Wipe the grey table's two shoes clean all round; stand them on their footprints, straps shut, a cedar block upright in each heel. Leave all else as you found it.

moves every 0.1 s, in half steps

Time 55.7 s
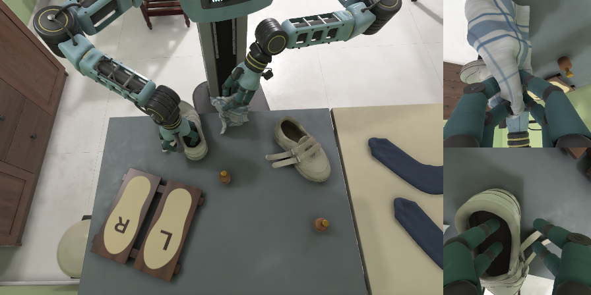C567 R460684331500600500405500468043t518470631i519529631m481529631r481471631e399609374 L501664352452582468545492411000t520504632i519490633m481498629r481511634e598626396

R511400502500486500500 L586408581456578470500t499471480i500543467m500533473r500456466
R526390501500470500500 L584402575460572472500
R550414501501444502500 L581394560472554476500
R570450501501420502500e549476462 L586398541488536479500
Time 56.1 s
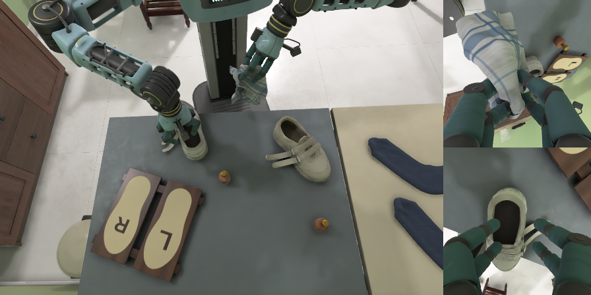C567 R465667331500600500414500448044t518470631i519530631m481530631r481470631e399605373 L516645365453582468500464407000t520504632i519490633m481499629r481511634e612615406

R582480500501406502500 L607428529502518479500
R584494501500400500500 L631462521512508479500
R586498502499400498500 L646484521516504478500m500533474
R586498502499400498500 L651494521518502477500
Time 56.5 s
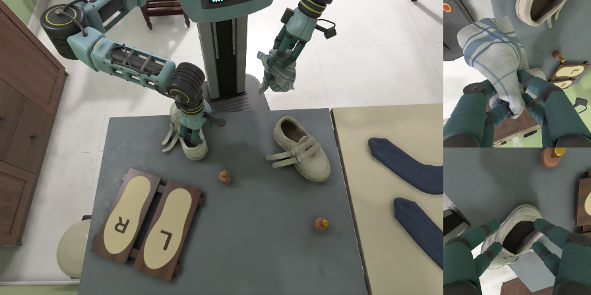C567 R479665331500600500457500410044t518470631i519530631m481530631r481470631e410603366 L538638369461589476491470405000t520504632i519490633m481499629r481511634e621610419

R584498503499400498500e570496464 L651496521520502476500
R583500502500400500500 L651498521520502476500
R583500502500400500500 L648498521518502477500
R583500502500400497500 L639500518516502478500
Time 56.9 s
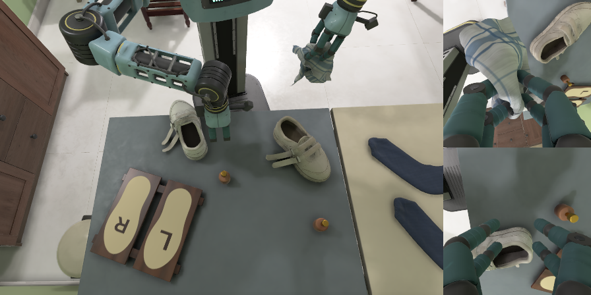C567 R494665331499600500515500401044t518470631i519530631m481530631r481470631e422603361 L564638373473595486488482402000t520504632i519490633m481499629r481511634e626609434

R583500502500400497500 L618500516515500479500
R583500502500400497500e573504482 L585500512511500485500
R582500500499400498500 L550498508507500490500
R582498500499400498500
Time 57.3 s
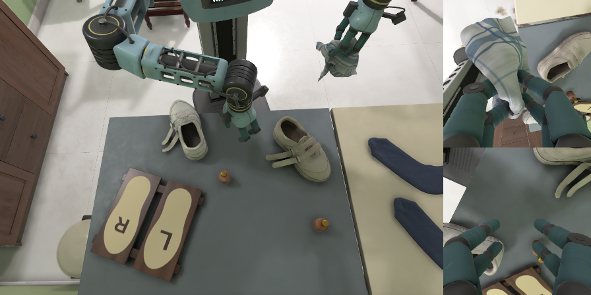C567 R508665331500600501567501426044t518470631i519530631m481530631r481470631e434604357 L578638375480598491486489402000t520504632i519490633m481499629r481511634e628609440

R583498502499400498500 Lt498474483i500539473m500529479r500460471
R583500502499400498500 Lt498479488i500532481m500522487r500467480
R583500502499400498500e584508501 Lt499484492i500525487m500515492r500474486
R582500500499400498500e585508505
